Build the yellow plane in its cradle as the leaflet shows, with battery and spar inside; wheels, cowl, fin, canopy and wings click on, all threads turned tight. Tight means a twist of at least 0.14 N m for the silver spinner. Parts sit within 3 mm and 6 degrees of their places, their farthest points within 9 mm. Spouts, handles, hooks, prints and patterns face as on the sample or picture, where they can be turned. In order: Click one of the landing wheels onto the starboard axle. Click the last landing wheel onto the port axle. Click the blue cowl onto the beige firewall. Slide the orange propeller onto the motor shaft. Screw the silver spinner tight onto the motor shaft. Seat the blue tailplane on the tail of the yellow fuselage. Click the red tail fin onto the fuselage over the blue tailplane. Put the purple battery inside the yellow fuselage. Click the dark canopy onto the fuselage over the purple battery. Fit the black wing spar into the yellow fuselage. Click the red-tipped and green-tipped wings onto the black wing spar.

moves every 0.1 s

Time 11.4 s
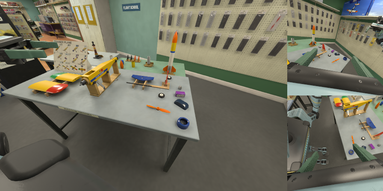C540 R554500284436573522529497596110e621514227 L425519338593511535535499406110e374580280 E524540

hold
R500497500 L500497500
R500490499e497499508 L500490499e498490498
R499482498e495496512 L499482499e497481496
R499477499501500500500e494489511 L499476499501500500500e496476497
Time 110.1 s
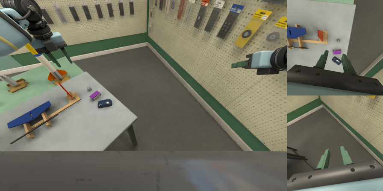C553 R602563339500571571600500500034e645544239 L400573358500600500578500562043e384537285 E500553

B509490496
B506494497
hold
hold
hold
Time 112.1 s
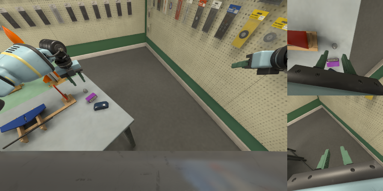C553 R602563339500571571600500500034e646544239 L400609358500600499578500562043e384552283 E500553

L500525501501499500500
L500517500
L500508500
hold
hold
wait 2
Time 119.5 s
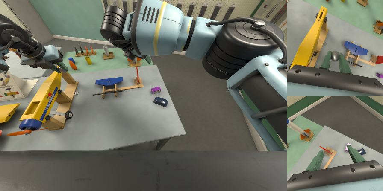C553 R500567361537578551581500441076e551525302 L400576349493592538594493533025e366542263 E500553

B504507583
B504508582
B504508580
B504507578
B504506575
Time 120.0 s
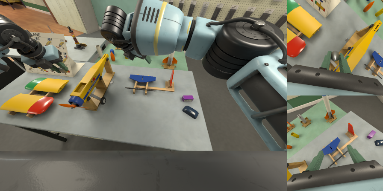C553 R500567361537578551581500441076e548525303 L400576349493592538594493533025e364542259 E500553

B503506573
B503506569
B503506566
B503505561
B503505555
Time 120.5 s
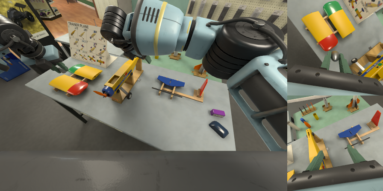C553 R500567361537578551581500441076e551525302 L400576349493592538594493533025e366542263 E500553

B503504549
B503504543
B502503537
B501503531
B501502524
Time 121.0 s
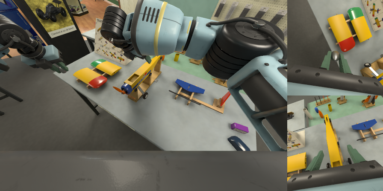C553 R500567361537578551581500441076e551525302 L400576349493592538594493533025e366542263 E500553

B501501517
B501501510
hold
hold
hold
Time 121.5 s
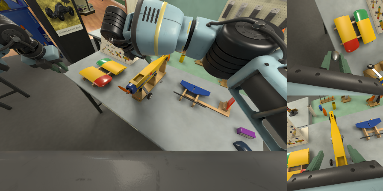C553 R500567361537578551581500441076e551525302 L400576349493592538594493533025e366542263 E500553

hold
hold
R500507499 L497506497500500499500
R500516498 L496513494500499498500
R500525498 L502517489500497494500
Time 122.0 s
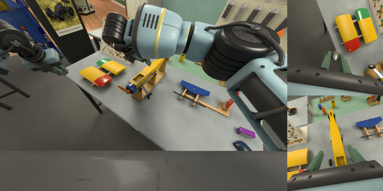C553 R500572360537578551581500441076e551527302 L399579347495592538594491534025e365543261 E500553

R500530498 L509518486500495490500
R500527498 L515516486500494487500
R501520499 L518513487500493484500
R500510500 L519510488500492483500
L520508489500493483500
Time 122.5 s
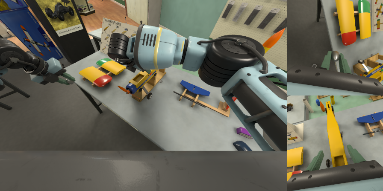C553 R500583360537578551581500441076e552533303 L407587340513591539584469544025e361546253 E500553

L520507489500493483500
L520507490500492483500
L521506490500492483500
L521506490500493483500
L521505491501493483500
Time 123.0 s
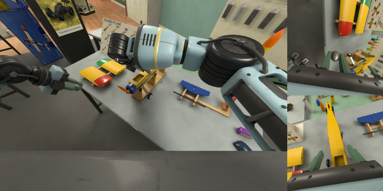C553 R500583360537578551581500441076e552533303 L420591334538581543560442555025e359547246 E500553

L521505491500492483500
L521504490500492483500
L521504491500493483500
L521504491500493483500
L521504491500492484500
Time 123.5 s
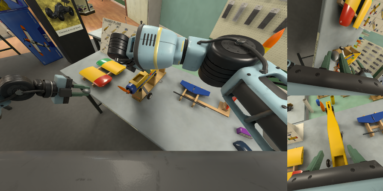C553 R500583360537578551581500441076e552533303 L431593330555568550533428562025e357547239 E500553

L521503491501492484500
L520502492501493483500
L520503493500493483500
L520503493500492484500
L517502494500493486500
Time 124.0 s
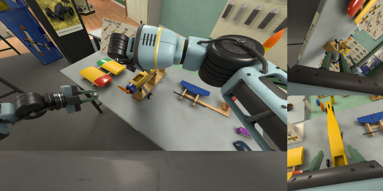C553 R500583360537578551581500441076e552533303 L443594325565546560497423563025e357549237 E500553

L514501495500495488500
L512501496500495490500
L512501496500495490500
L513501496500495490500
L512501496501495490500
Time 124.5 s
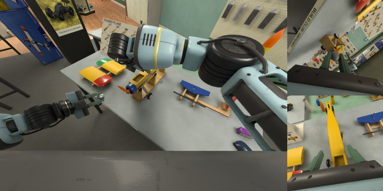C553 R500583360537578551581500441076e552533303 L451595322568533566476425562025e358557235 E500553

L512501496501495489500
L513501496500495488500
L515502497500494487500
L517502497500493485500e528561475
L519502497500492484500e539566471
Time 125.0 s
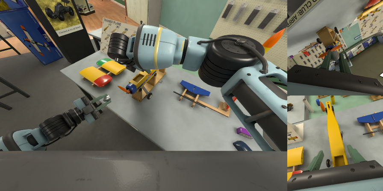C553 R500583360537578551581500441076e552533303 L459595320566515573451435558025e366582226 E500553

L521502497500492484500e546562472
L523502499500493484500e552555475
L526502504500494486500e556548483
L529501509500495490500e556540493
L525502511500497494500e545528502
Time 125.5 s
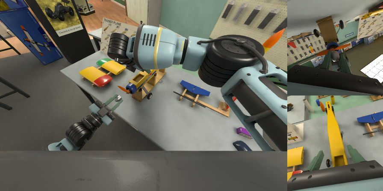C553 R500583360537578551581500441076e552533303 L472596322560500580431449551025e395611216 E500553

L517501512e529516507
L508500508e514507506
Le504502503
hold
hold
hold
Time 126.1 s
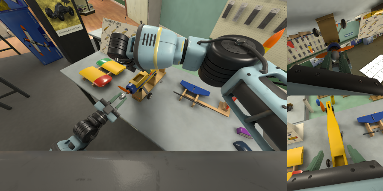C553 R500582360537578551581500441076e552533303 L476596325559499581430450551025e403615218 E500553

L501500500
hold
L500500500
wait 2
R504506501 L501499499
R507514502499500500500
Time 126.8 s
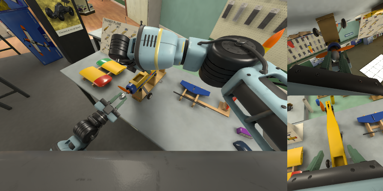C553 R501583360537578551581500441076e552534303 L476596325559499581430450551025e403616217 E500553

R506522503 L502499499501500499500e504502498
R504527502 L502499500501501499500e505502498
R502525501 L502499500
R501518500 L501499501
R500510500
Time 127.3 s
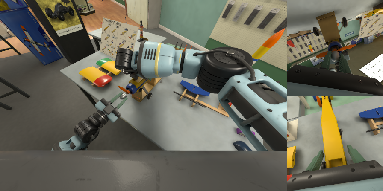C553 R503596361537578550581500441076e553540303 L477596325560498580430450551025e405616217 E500553

hold
hold
R500499500500500500460
R500499500500500500460
R500500500500500500460
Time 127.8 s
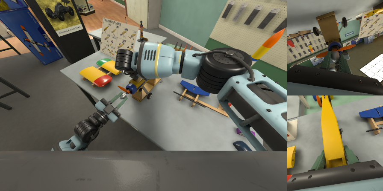C553 R503596361537578550581500441052e553541303 L477596325560498580430450551025e405616217 E500553

R500500500500500500460
R500500500500500500490
R500500500500500500490
R500500500500500500490
hold
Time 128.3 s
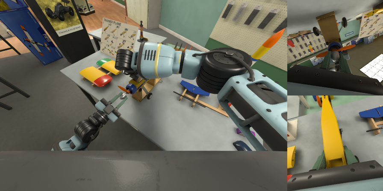C553 R503596361537578550581500441052e553541303 L477596325560498580430450551025e405616217 E500553

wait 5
L503500503
L506499506e511505505
L507499508e514506505
L506500508e512504505
Le506502504
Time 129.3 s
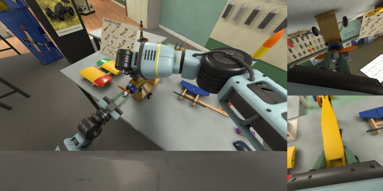C553 R503596361536578550581500441052e553541303 L480596328559498580430450551025e410618220 E500553

L502500501
hold
hold
hold
L500500500514500517500e499500501
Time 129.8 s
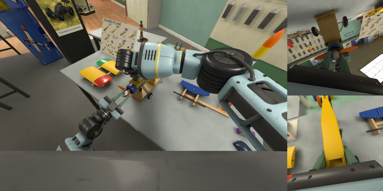C553 R503596361536578550581500442052e553541303 L480595328559498580431446549025e411619220 E500553

L500500500527500535500e500500500
L500500501531499541500e501500500
L501500501531498541500e502500500
L501500500531498542500e502501500
L501500500531498541500e503501499
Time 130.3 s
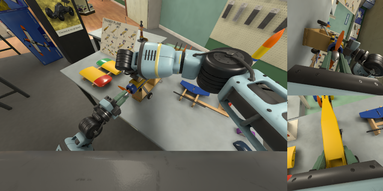C553 R503596361536578551581500442052e553540303 L480595328560498580497400499025e410618220 E500553

L501500501531499541500e503501499
L501500501531499542500e502500500
L501500501532499542500e502501500
L501500501532499542500e502501499
L501500500531499541500e501501500
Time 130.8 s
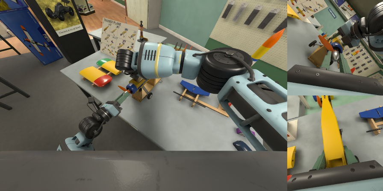C553 R503596361537578550581500442052e553541303 L480595328560498580565444449025e411619219 E500553

L501500500531499541500e501500500
L501501501531499542500e501500500
L501501501532499542500e501500500
L500501501532498542500e502501500
L500501501531498541500e503502499
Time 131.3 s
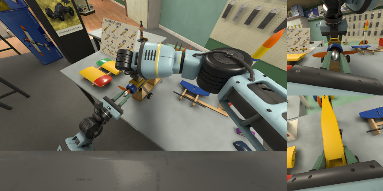C553 R503596361536578551581500442052e553541303 L480595328560497580574538445025e411619219 E500553

L500501501531498542500e501500500
L500500501531498542500e500500501
L500500501531498542500e502501500
L500500501531498542500e504501499
L500500501531498541500e504501498
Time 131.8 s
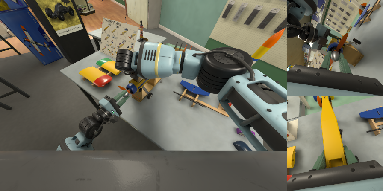C553 R503596361536578551581500442052e553541303 L480595328560498580516598490025e411619220 E500553

L500500501532498542500e503501499
L500500501532498542500e503501499
L500500501532499541500e498499501
L500500501531499541500
L500499501529499539500
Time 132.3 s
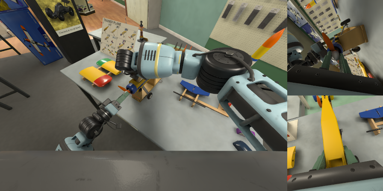C553 R503596361537578551581500441052e553541303 L480596328560498580449576540025e409618220 E500553

L500499501518499524500
L500499501507500508500
hold
hold
L501499500499499499510
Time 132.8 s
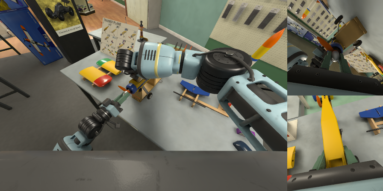C553 R503596361537578550581500441052e553541303 L480596328560498580434555551025e405617222 E500553

L501499500496499497500
L501500500485500482500
L500500501474501465500
L501500500469500457500
L501500500468500455500
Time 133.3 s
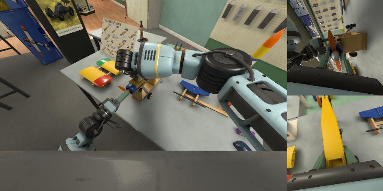C553 R503596361537578550581500441052e553541303 L480595328560499580466590526035e414620219 E500553

L500500499468500456500
L499500500468500456500
L500500500468501457500
L500500500468501457500
L500500500469500458500
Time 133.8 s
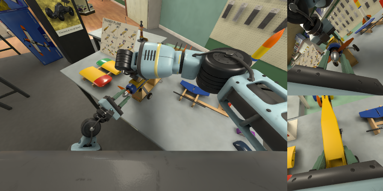C553 R503596361537578550581500441052e553541303 L480595329560499580552577462035e437623213 E500553

L500500500470500459500e535499495
L500501500470500459500e516499498
L500501500470500460500e503500499
L500500500470500459500e501500500
L500499500470500459500e499500500
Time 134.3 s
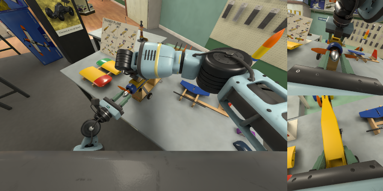C553 R503596361537578550581500441052e553541303 L480595328559499580580500441035e446622211 E500553

L500500500470501459500e499500500
L500500500470501459500e496500500
L500500500470500459500e498500500
L500500500470500459500e503500500
L500500500469500459500e500500500
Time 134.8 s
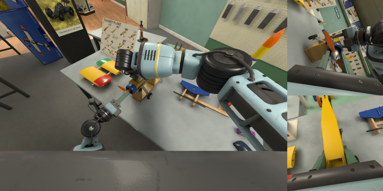C553 R503596361537578550581500441052e553541303 L480595328559499580537412471035e446622211 E500553

L500500500469501459500e499500500
L500500500470501459500e502500500
L500500500469500458500e501500500
L500500500470500459500e498500500
L500500500470500459500e498500500
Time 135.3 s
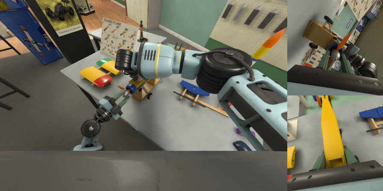C553 R503596361537578550581500441052e553541303 L480595328559499580469407521035e445622212 E500553

L500500500469501459500e501500500
L500500500470501459500e499500500
L500500500473500463500e500500500
L500501500483500478500
L500500500
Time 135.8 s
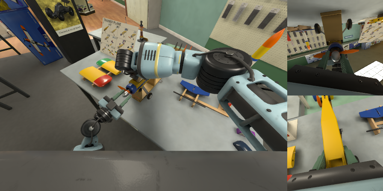C553 R503596361537578550581500441052e553541303 L480595328559499580424465556035e446622211 E500553

L500499500500500499500
L500500500500500500465
hold
hold
hold
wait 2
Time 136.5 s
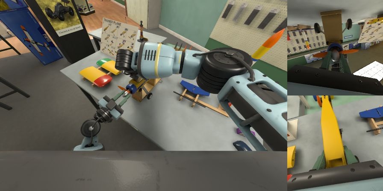C553 R503596361536578550581500442052e553541303 L480595329559499581424466555025e447622212 E500553

L501500500513500518500
L501500500526500535500e459502504
L500500500530500542500
L500500500531500542500
L500500501530500541500e456496511
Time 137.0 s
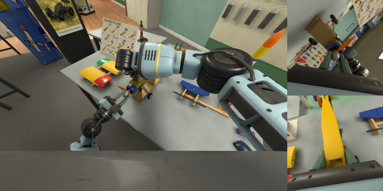C553 R503596361536578550581500442052e553541303 L480595328559499581454417533025e429623214 E500553

L500500501530500541500
L500500501530500541500
L500500501531499541500e476494509
L500500500531500541500e487496505
L500500500531500541500e495498502
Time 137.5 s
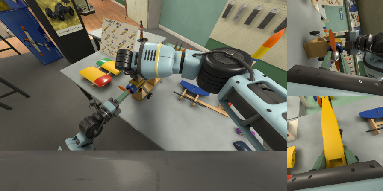C553 R503596361537578550581500442052e553541303 L480595328560499580537412472025e413620219 E500553

L501499500531500541500e499500501
L501499500531500541500e500500501
L501499500531500541500e500500500
L501500500531500541500e497499502
L501500500531500541500e496499502
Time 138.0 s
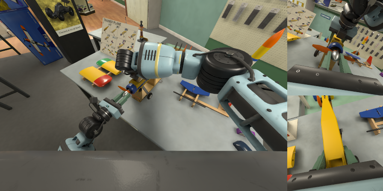C553 R503596361536578550581500442052e553541303 L480595328559499581580491441025e413620219 E500553

L500499500530500541500e498499502
L501499500530500541500e500500501
L501500501531500541500e501500500
L501500501531500542500e499500501
L500500500530500542500e498499502
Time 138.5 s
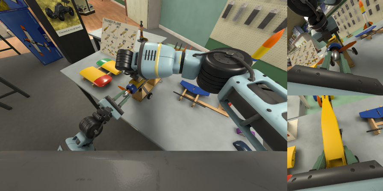C553 R503596361536578550581500442052e553541303 L480595329559499580551578463025e413619220 E500553

L500500500530500541500e500500501
L501500500531500541500e501500500
L501500500531500542500e502501500
L501500500531500541500e502501500
L501500501531500541500e495498503
